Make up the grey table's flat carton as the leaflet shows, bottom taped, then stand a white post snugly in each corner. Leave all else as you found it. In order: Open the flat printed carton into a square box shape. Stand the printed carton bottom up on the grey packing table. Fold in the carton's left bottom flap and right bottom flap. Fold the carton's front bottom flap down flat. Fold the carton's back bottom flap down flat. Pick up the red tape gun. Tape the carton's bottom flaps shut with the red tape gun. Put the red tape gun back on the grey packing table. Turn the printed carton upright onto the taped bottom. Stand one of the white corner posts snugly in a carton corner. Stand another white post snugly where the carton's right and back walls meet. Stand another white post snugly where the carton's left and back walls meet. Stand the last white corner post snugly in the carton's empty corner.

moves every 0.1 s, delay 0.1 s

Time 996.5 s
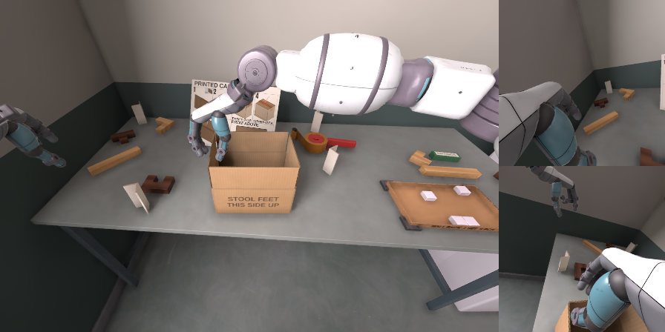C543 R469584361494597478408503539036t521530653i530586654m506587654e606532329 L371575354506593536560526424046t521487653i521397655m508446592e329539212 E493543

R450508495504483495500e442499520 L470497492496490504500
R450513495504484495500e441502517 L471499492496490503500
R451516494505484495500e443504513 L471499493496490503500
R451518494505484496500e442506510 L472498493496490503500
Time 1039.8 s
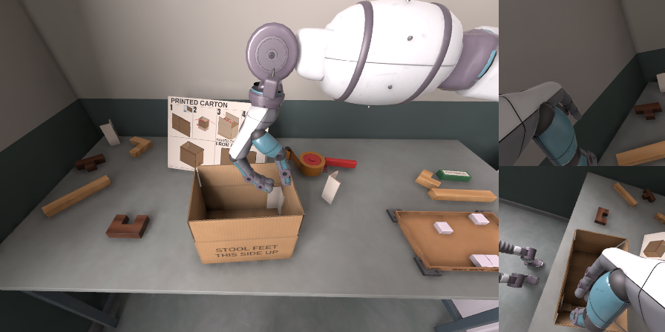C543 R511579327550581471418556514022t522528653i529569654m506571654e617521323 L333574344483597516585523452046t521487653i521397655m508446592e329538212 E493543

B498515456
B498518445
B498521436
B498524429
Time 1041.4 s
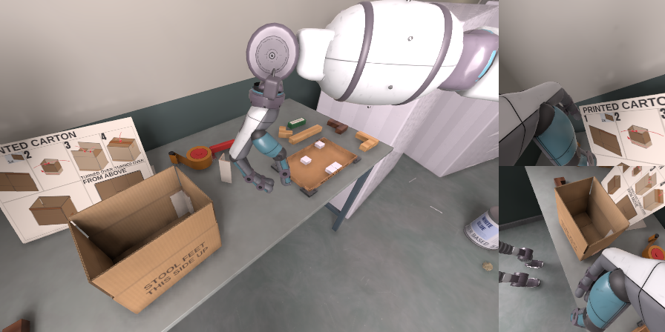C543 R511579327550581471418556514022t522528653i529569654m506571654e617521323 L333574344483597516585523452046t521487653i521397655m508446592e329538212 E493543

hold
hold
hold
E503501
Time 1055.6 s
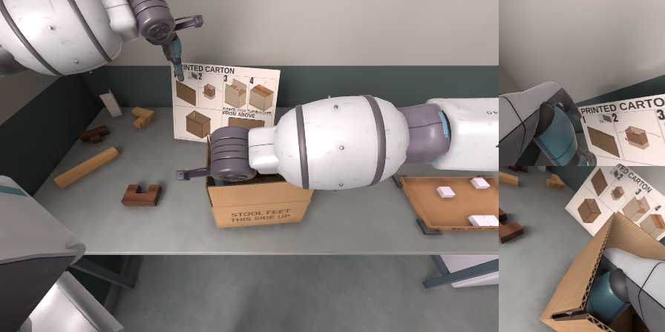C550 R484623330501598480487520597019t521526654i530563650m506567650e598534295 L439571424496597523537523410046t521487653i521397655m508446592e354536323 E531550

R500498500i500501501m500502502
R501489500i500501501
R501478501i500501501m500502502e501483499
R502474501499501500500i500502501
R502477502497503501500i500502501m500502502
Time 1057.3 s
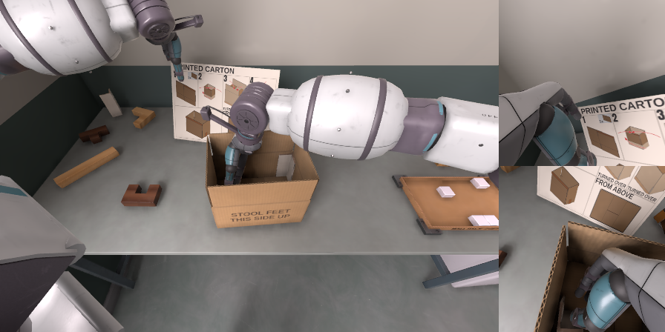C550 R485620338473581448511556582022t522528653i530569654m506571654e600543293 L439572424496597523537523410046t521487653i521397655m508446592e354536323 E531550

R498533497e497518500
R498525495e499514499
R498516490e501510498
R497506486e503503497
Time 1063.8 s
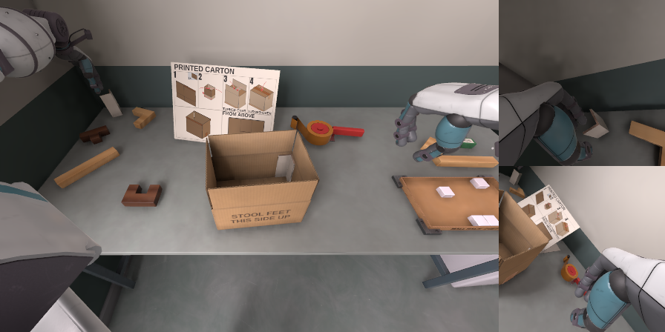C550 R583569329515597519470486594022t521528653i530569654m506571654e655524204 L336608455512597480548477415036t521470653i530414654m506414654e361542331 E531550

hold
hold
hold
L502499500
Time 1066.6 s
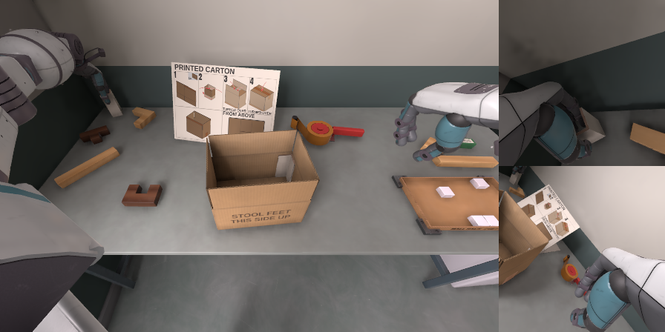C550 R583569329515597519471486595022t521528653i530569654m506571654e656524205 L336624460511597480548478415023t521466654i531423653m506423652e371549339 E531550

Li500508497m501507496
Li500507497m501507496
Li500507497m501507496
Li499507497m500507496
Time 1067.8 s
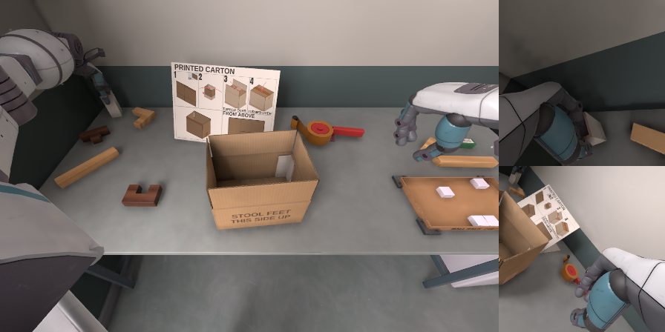C550 R583569329515597519471486595022t521528653i530569654m506571654e656523205 L335624460511597480548478415002t521470654i530450641m507445638e371549339 E531550

Lt501497500m500505497
Lt501495500
Lt502493499
hold
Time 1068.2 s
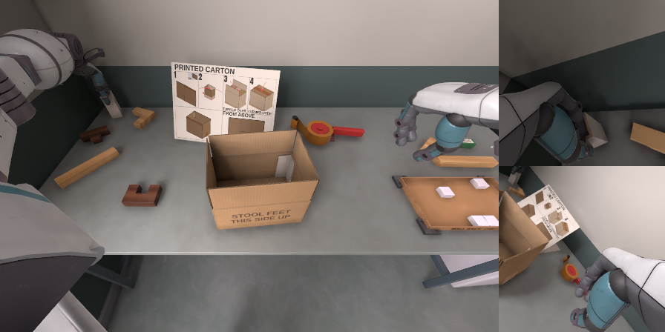C550 R583569329515597519471486595022t521528653i530569654m506571654e656523205 L335624460511597480548478415001t522472655i529451640m507449636e371549338 E531550

hold
L500499500t500495499m500501500
L500494499t500494498
L500484498t501492498
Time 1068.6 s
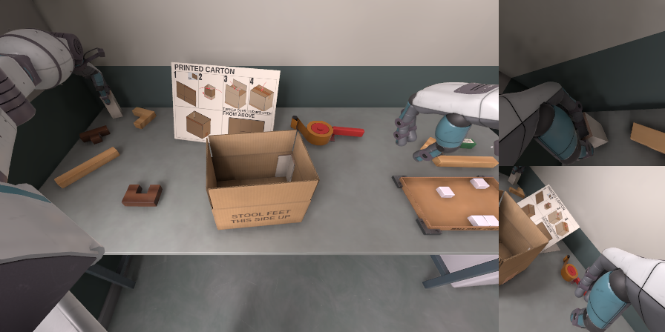C550 R583569329515597519471486595022t521528653i530569654m506571654e656524205 L335624460511597480548478415001t523471655i529451640m507449636e371549338 E531550

L500469495t501490498m500502499
L501455492t501489499
L499446491t500491499m500503498
L500444491500500499500
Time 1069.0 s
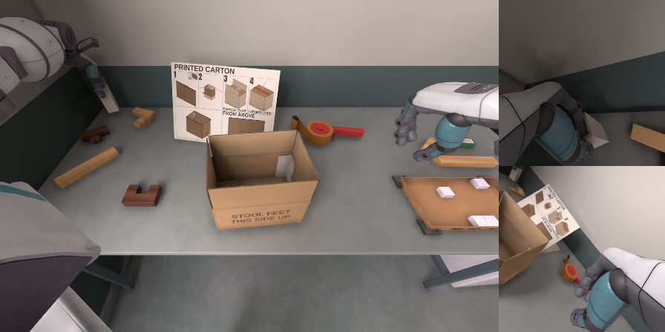C550 R583569329515597519471486595022t521528653i530569654m506571654e656523205 L336612458510598481548478415000t523470654i529451640m507449636e365544334 E531550

L501444491
L500445491
L500446492499501500500
L502448491
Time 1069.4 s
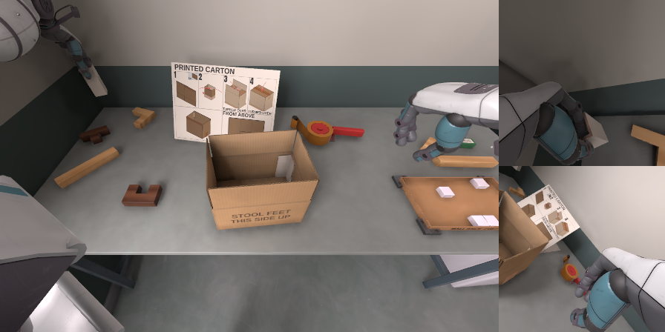C550 R583569329515597519471486595022t521528653i530569654m506571654e656523205 L335588454511598481548478415000t523470654i529451640m507449636e359537329 E531550

L505453490499503500500
L508459488500505500500
L512467487500508500500
L516475485499511500500
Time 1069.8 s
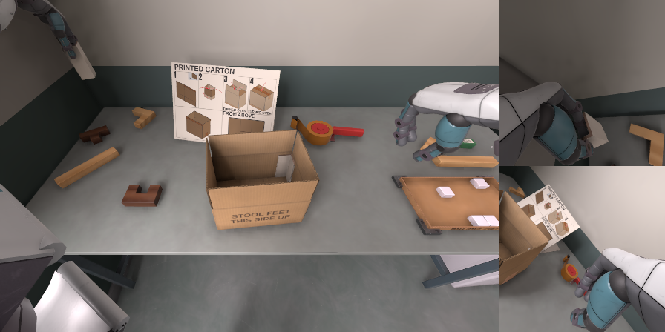C550 R583569329515597519471486595022t521528653i530569654m506571654e655523205 L337569450510598481545478413000t523470654i529451640m507449636e357533327 E531550

L521483483499514499500
L525491482499516499500
L527496481500518499500
L529499480499519499500
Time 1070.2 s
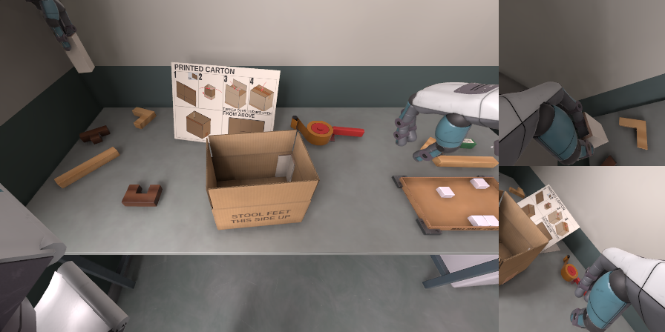C550 R583569329515597519470486595022t521528653i530569654m506571654e656524205 L345560443506598479528478406000t523470654i529451640m507449636e351531320 E531550

L529500479499519499500
L530501480499519499500
L530502480500520498500e490499486
Re499498500 L530502480500520498500e491500487
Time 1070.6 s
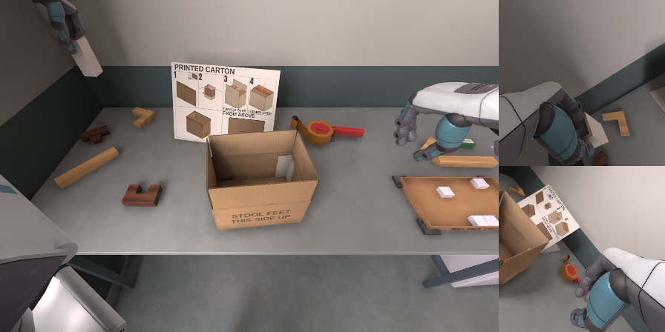C550 R583569329515597519470486595022t521528653i530569654m506571654e656524205 L357560435499598478502478402000t523470654i529451640m507449636e346530312 E531550

L530501479499520499500e493501489
L530499480499520499500
L530503479499519499500
L530501480499519499500
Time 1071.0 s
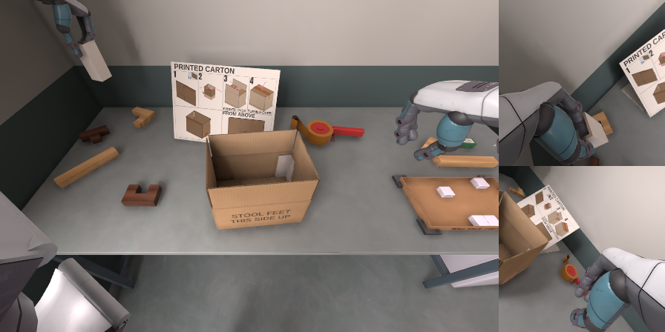C550 R583568329515597519470486595022t521528653i530569654m506571654e656523205 L369560426493597479474478406000t523470654i529451640m507449636e343529307 E531550

L530501480499520499500
L530501480499520499500
L530501479499520499500
L530500479499520499500
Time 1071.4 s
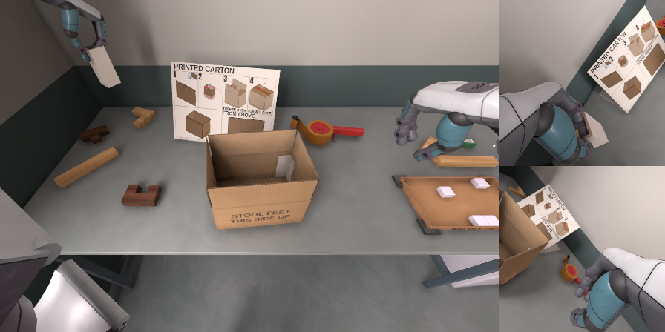C550 R583568329515597519471486595022t521528653i530569654m506571654e655523204 L381560417487597482449477417000t523470654i529451640m507449636e341528303 E531550

L530500479499519498500
L530501479499519498500
L530501479499520499500e500504501
L530501480499520499500
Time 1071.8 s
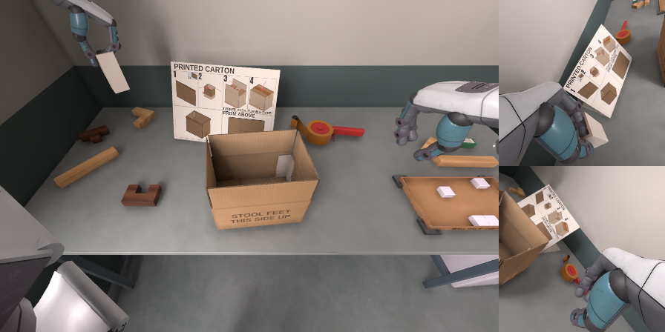C550 R583568329515597519471486595022t521528653i530569654m506571654e655523205 L393560409483597486427478435000t523470654i529451640m507449636e340528302 E531550

L530501480499520499500
L530502479499520499500
L531501479499519499500
L530500479499519500500
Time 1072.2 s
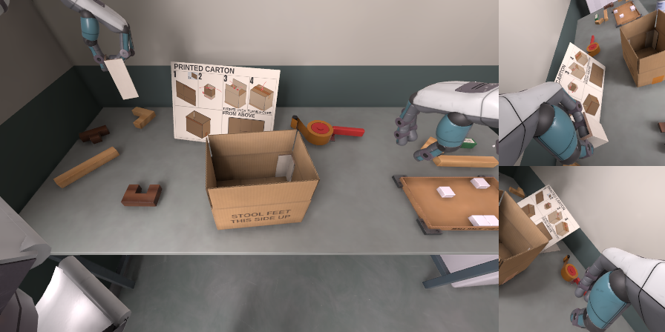C550 R583568329515597519471486595022t521528653i530569654m506571654e655523204 L405560400479597491412477458000t523470654i529451640m507449636e340529302 E531550

L530500479499520500500
L530501479499520499500
L529501480499519499500
L529501479499519499500
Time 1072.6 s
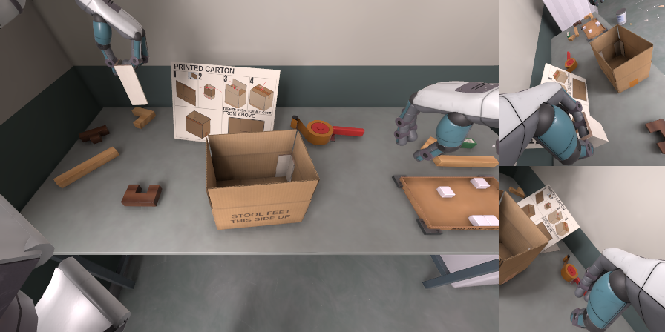C550 R583568329515597519471486595022t521528653i530569654m506571654e655523205 L417560391477597497404477485000t523470654i529451640m507449636e342529305 E531550

L529501479500520500500
L529500479500520500500
L523500484499515500500
L512500492
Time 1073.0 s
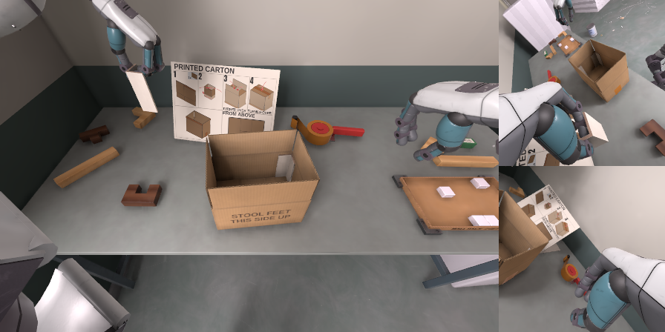C550 R583568329515597519471486595022t521528653i530569654m506571654e655523205 L429560383477597504404477512000t523470654i529451640m507449636e344530310 E531550

L502500498499502499500
hold
hold
hold
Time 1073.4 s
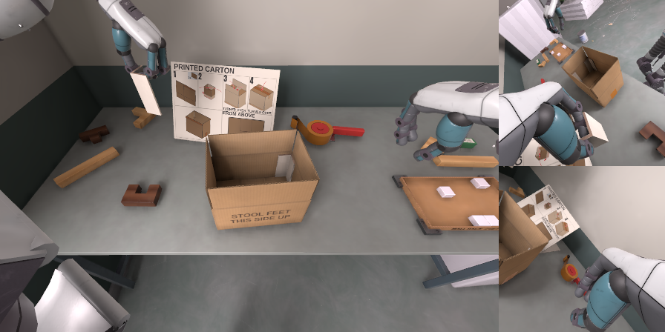C550 R583568329515597519470486595022t521528653i530569654m506571654e655523204 L432560381478597505404478519000t523470654i529451640m507449636e345530311 E531550

L512500492500507500500
L524501483500515500500
L530501478500520500500
L529500479500520500500
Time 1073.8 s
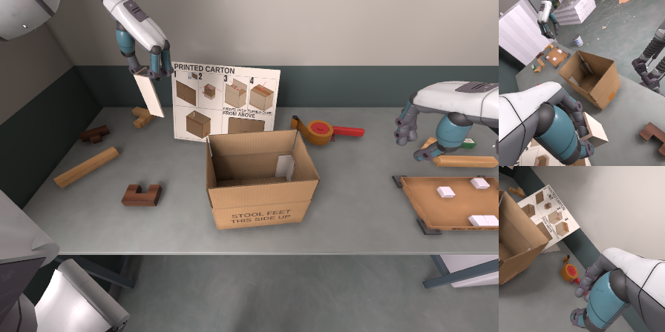C550 R583568329515597519470486595022t521528653i530569654m506571654e656523205 L437560378479598507407478529000t523470654i529451640m507449636e347530313 E531550

L528499479500519500500
L528500479499519500500e515502520
L528500479499519500500e515500521
L528500479499520500500
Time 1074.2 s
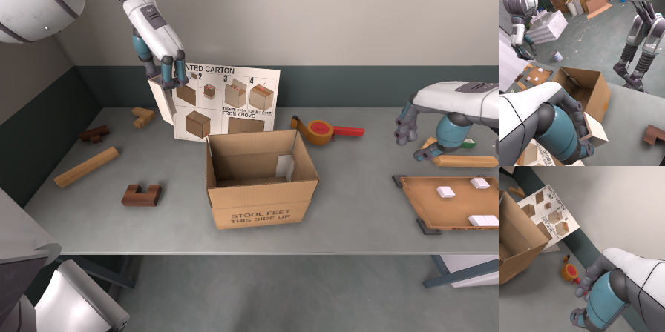C550 R583569329515597519471486595022t521528653i530569654m506571654e656523205 L451561368482597514421477557000t523470654i529451640m507449636e354532323 E531550

L528500479499520500500
L529500479500519500500
L528500479500519500500
L528500479499519500500
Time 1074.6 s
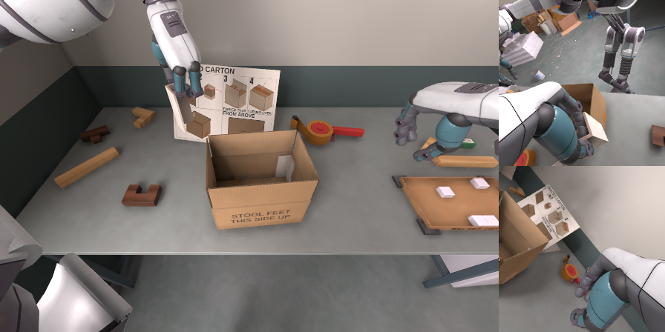C550 R583569329515597519471486595022t521528653i530569654m506571654e655523205 L461560360486597518437477575000t523470654i529451640m507449636e360533330 E531550

L528500480499519500500
L528501480500519500500e525500522
L528500479500520500500
L528499479499520500500
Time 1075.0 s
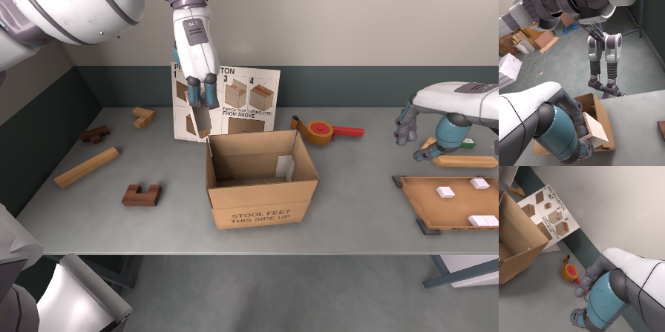C550 R583569329515597519471486595022t521528653i530569654m506571654e655523205 L473561352491597521461477589000t523470654i529451640m507449636e370534339 E531550

L528500479499519500500
L526501481500518500500
L516500488500511500500
L506500496
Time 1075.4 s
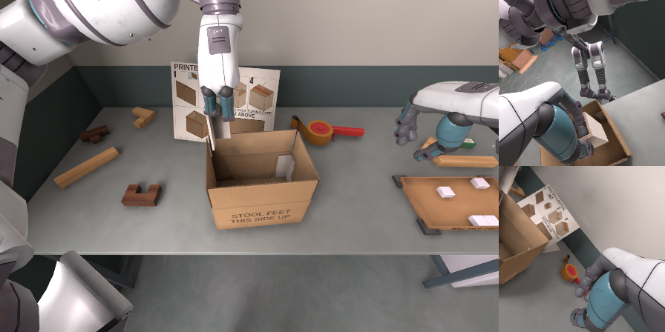C550 R583568329515597519471486595022t521528653i530569654m506571654e655523205 L485560343497597523487477596000t523470654i529451640m507449636e383535349 E531550

hold
hold
hold
hold
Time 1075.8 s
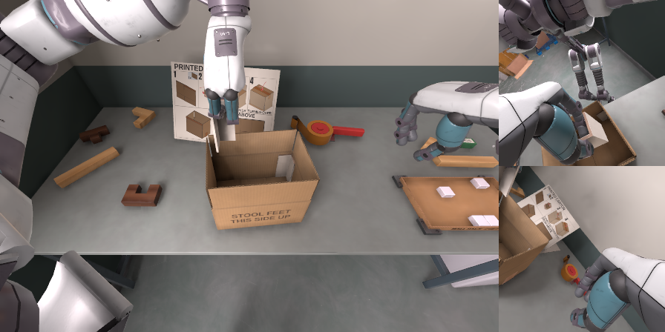C550 R583568329515597519470486595022t521528653i530569654m506571654e656523205 L487560342498597523490477597000t523470654i529451640m507449636e386535350 E531550

hold
hold
L500500500
hold
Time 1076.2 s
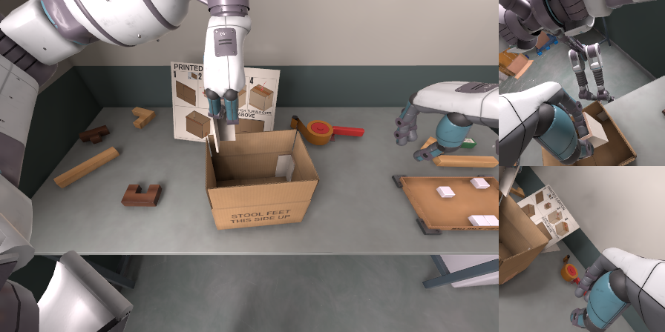C550 R583568329515597519471486595022t521528653i530569654m506571654e655523205 L486560342498597522490477597000t523470654i529451640m507449636e385535350 E531550

L500500500500501500500
hold
L500511500500500500500
L498532500500498500500e491507494
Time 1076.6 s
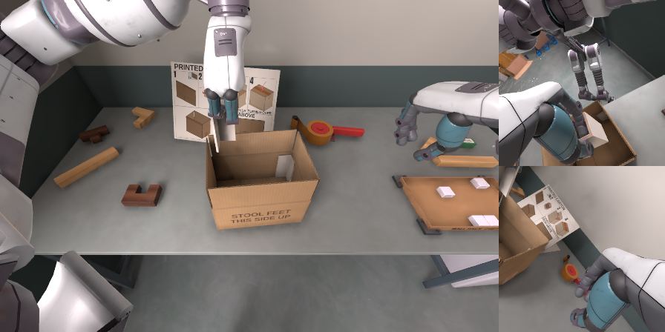C550 R583568329515597519471486595022t521528653i530569654m506571654e655523205 L486560342498597522491477597000t523470654i529451640m507449636e386535350 E531550

L495548500500497500500e484512490
L494553500500497500500e486514490
L495553500e487515491
L496552501500498499500e489514491
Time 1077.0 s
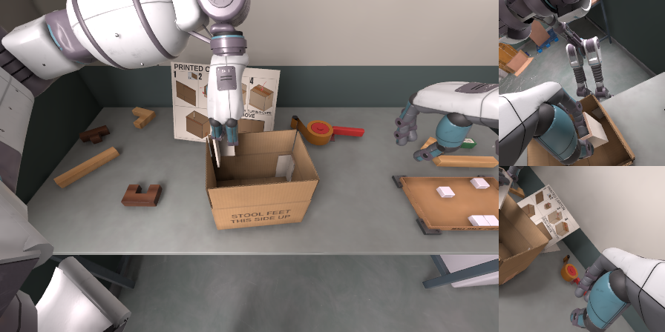C550 R583569329515597519470486595022t521528653i530569654m506571654e656523205 L485578342496597522488478597000t523470654i529451640m507449636e381540347 E531550

L496552502e489513491
L495552503
L494550504
L495547505
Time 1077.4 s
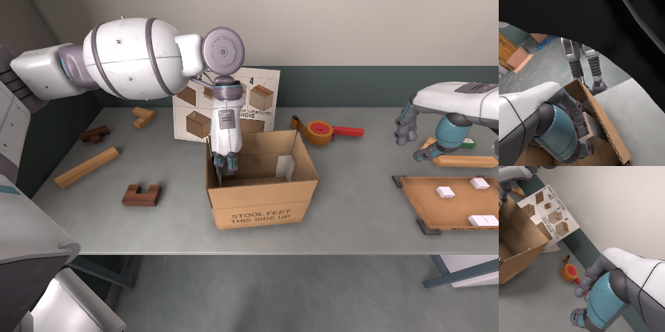C550 R583569329515597519470486595022t521528653i530569654m506571654e655523205 L483600343496597522486478596000t523470654i529451640m507449636e377546344 E531550

L496540504
L497531503
L498522501
L499516500
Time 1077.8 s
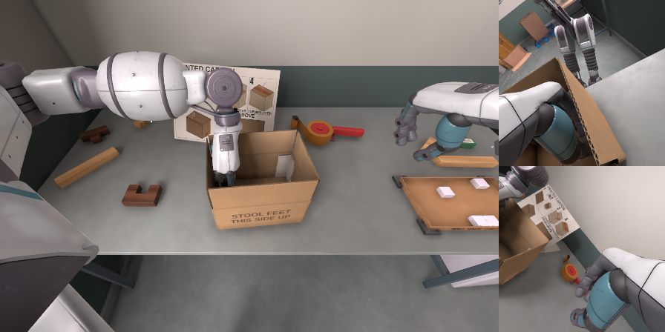C550 R583569329515597519471486595022t521528653i530569654m506571654e656523204 L482617345497598522486478596000t523470654i529451640m507449636e376551342 E531550

L500511500
hold
hold
hold
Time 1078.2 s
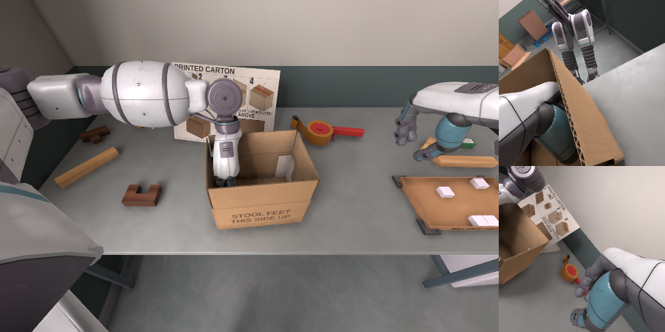C550 R583569329515597519471486595022t521528653i530569654m506571654e655523205 L481622345497597522486478596000t523470654i529451640m507449636e376553342 E531550

Lt498508500i501497503m500494505
Li502494504
Lt498509500i502494504m500494505
Lt499504500i502493504m500494505
Lt500499500i501496503m500494505
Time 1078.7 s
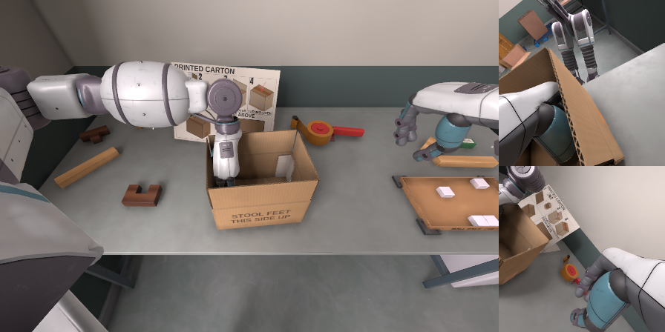C550 R583569329515597519471486595022t521528653i530569654m506571654e655523205 L481622345497597522486478596013t521478654i531446643m507443641e376553342 E531550

Lt500496500m499494504
Li500499502m499495504
Li500498502
Lt500498500i500498502
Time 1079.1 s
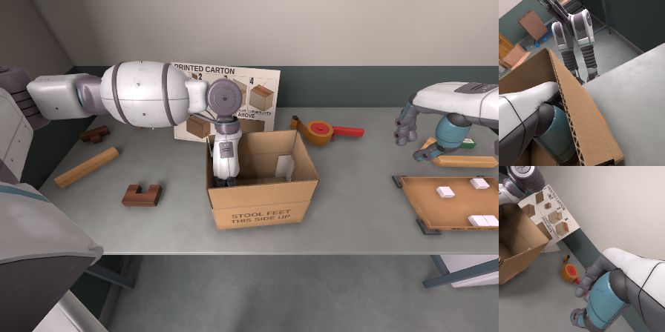C550 R583569329515597519471486595022t521528653i530569654m506571654e655523205 L481622345497597522486478596017t521476654i532442647m506436647e376553342 E531550

Li500497502m500498502
Lm500498502
Li500497502m500498502
L500498500m500498502e500496501
L501488500t500500499i499498501e501493502
L502476500500499501500i499498501m500498502
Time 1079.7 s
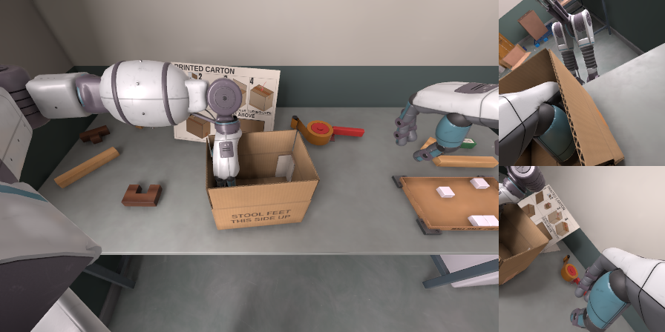C550 R583569329515597519471486595022t521528653i530569654m506571654e655523205 L481621345497597522486478596019t521474654i532437651m506432651e376552342 E531550

L502473499501498502500
L503478497503497503500t500499500i499498501m500498502
L504488493507495505500i499498501
L505496490510492508500m500499502
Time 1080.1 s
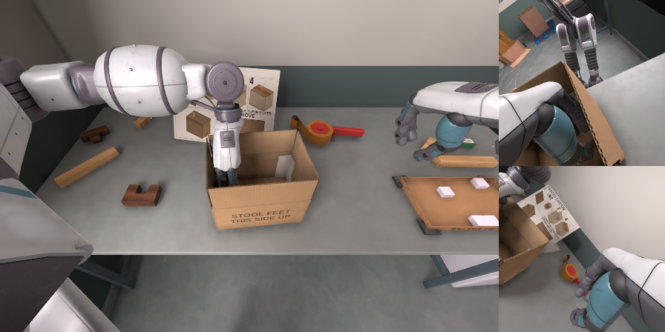C550 R583569329515597519471486595022t521528653i530569654m506571654e655523205 L482611345493597525483474595021t521474654i531435652m506430653e377549343 E531550

L505502487511489510500i499499501m500499501
L506504487512489511500i500499501
L506505487512489510500i500498501
L505506488512490509500i500498501
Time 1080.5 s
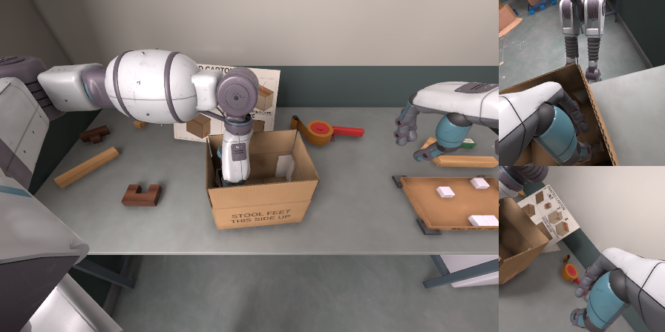C550 R583569329515597519471486595022t521528653i530569654m506571654e655523205 L484612340475589538475456586022t521473654i530433653m506429654e383550347 E531550

L503514491509492507500i500498501e519507509
L501523495505495505500i500498501e513508505
L499531499e506512500
L498535500i500499501e501514497
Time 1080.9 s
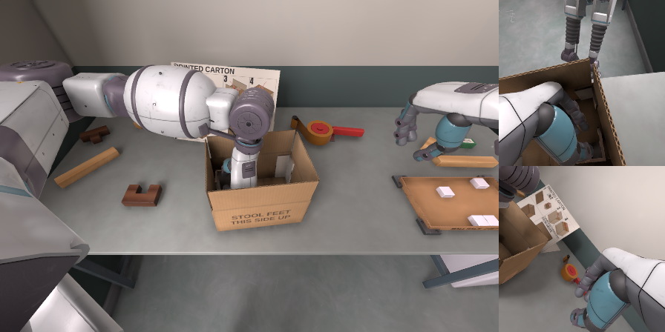C550 R583569329515597519471486595022t521528653i530569654m506571654e655523205 L484619337463581545471444578023t521473654i530430654m506429654e391554351 E531550

L497535501e499513496
L497530504e498509496
L496521508e496503497
L494511512i500501499e493500496
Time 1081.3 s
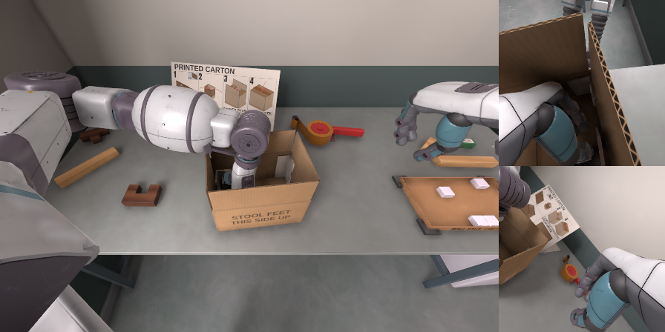C550 R583569329515597519470486595022t521528653i530569654m506571654e656523205 L483632339462581544471444578024t521473654i530430655m506429654e391559350 E531550

L493500515
L493496514
L494493513
L495493513
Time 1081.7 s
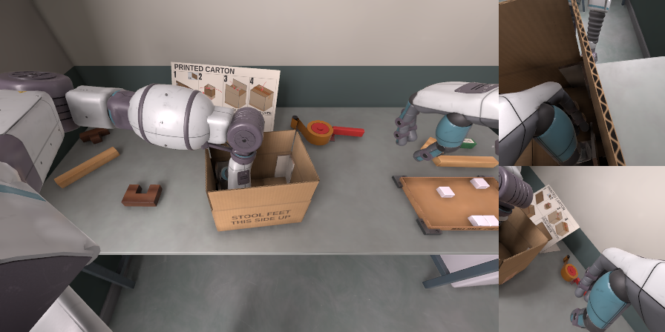C550 R583569329515597519470486595022t521528653i530569654m506571654e656523205 L480633344463582544471444578023t521473654i530431654m506429654e388558348 E531550

L496493511
L496495508
L495496504
L495497501
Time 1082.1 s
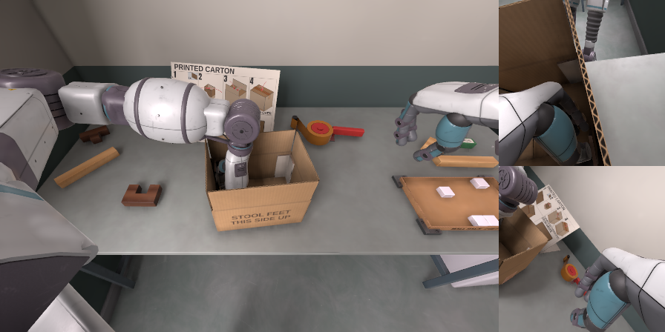C550 R583569329515597519471486595022t521528653i530569654m506571654e655523205 L478630348463582544471445578023t521473654i530431654m506429654e386556347 E531550

L495497500t500502500
L495498500t500504500
Lt500503500
L499499500t500503500
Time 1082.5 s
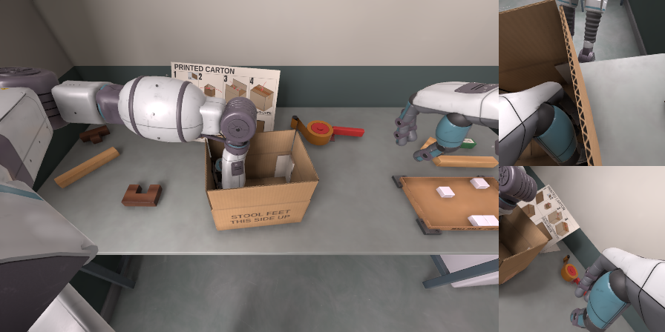C550 R583569329515597519471486595022t521528653i530569654m506571654e655523205 L476629348463582545471444578024t521474654i530431654m506429654e384555346 E531550

hold
Lt501499500
Lt501497500
Lt501496500
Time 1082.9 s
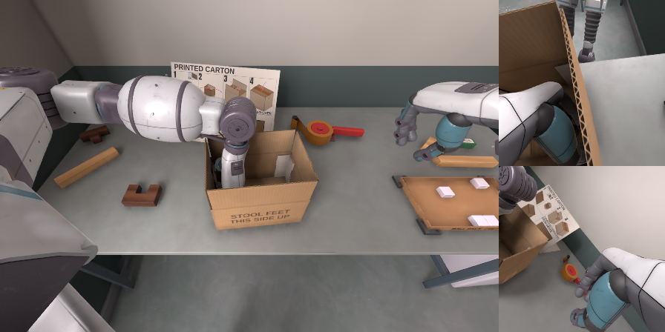C550 R583569329515597519471486595022t521528653i530569654m506571654e655523205 L476629348463581545471444578025t521475654i530431654m506429654e383555346 E531550

L499500500t500498500
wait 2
Lt500502500
Lt500501500
hold
L502497498t500502500
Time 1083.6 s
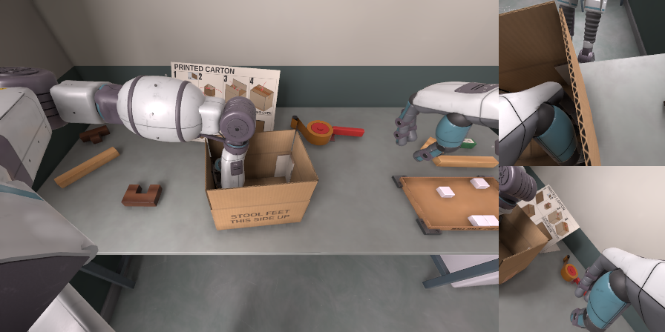C550 R583569329515597519471486595022t521528653i530569654m506571654e655523205 L476629348463581545471444578023t521473654i530431654m506429654e383555346 E531550

L507491494t500503500
L510479492t500502500
L509464493t500499500
L507452495t500498500e507482507
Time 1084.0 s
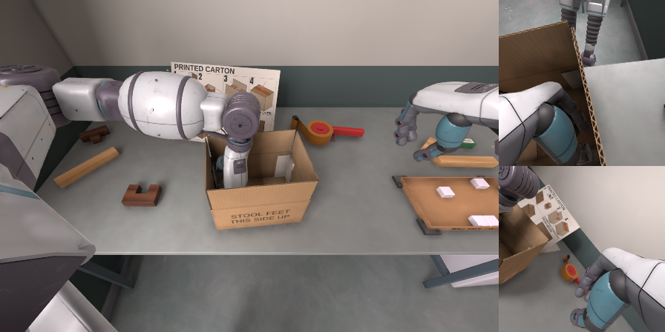C550 R583569329515597519471486595022t521528653i530569654m506571654e655523204 L479623346463582545471444578025t521475654i530431654m506429654e385554347 E531550

L506447495
L506445496
R500500500 L506444496t500499500
L506443496
